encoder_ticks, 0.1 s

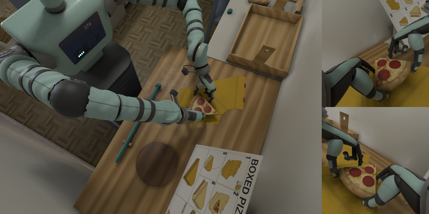R joints 118 21 -133 76 -134 2 -53, 601 63 864, -12 38 -92, 95 33 1, 39, tips 12 4 104, 10 74 105, 5 37 56. L joints 59 56 -53 102 65 -60 86, 586 146 865, 2 -41 -91, -100 -2 -1, 39, tips 13 -3 104, 11 -73 105, 5 -37 56. Torso joints 207. Base. Camera 661 -183 1548, -27 25 -93, 80 59 -8
3389,2291,529,2911,522,2066,1445,39,12,4,104,10,74,105,5,37,56,2718,2690,1447,3204,2789,1363,3031,39,13,-3,104,11,-73,105,5,-37,56,207,0,0,2048

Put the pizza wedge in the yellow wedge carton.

3390,2287,527,2906,526,2055,1447,24,12,10,104,13,68,106,5,37,57,2719,2690,1447,3204,2791,1366,3027,24,13,-9,105,13,-68,105,5,-37,57,207,0,0,2048
